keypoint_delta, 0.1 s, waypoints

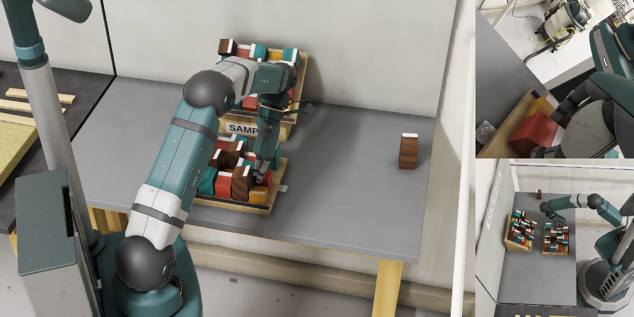R 9 1199 1301, -15 99 5, -28 0 -96, 25, tips 15 20 124, 14 74 126, 7 45 63. Base. Camera 1270, -3 66 75, 100 4 0

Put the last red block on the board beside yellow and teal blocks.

R510479499501501506498501496t500494500i500505500m500499503 B500500500
